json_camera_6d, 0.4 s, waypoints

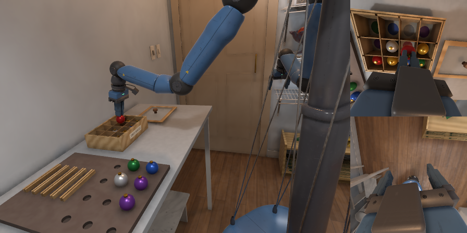R 667 -192 1373, 12 74 66, 99 -5 -12, 94. L -281 -18 1070, -9 89 45, 43 -37 82, 11. Base. Camera 477, -9 -92 -37
{"right": {"position": [0.667, -0.192, 1.373], "rotation": [0.053, -0.674, 0.737, 0.991, -0.053, -0.120], "gripper": 0.094}, "left": {"position": [-0.281, -0.018, 1.070], "rotation": [-0.899, -0.265, 0.349, 0.429, -0.370, 0.824], "gripper": 0.011}, "base": [0.000, 0.000, 0.000]}

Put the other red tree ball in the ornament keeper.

{"right": {"position": [0.667, -0.192, 1.373], "rotation": [0.053, -0.674, 0.737, 0.991, -0.053, -0.120], "gripper": 0.094}, "left": {"position": [-0.278, 0.025, 1.087], "rotation": [-0.903, -0.257, 0.346, 0.423, -0.374, 0.826], "gripper": 0.009}, "base": [0.000, 0.000, 0.000]}
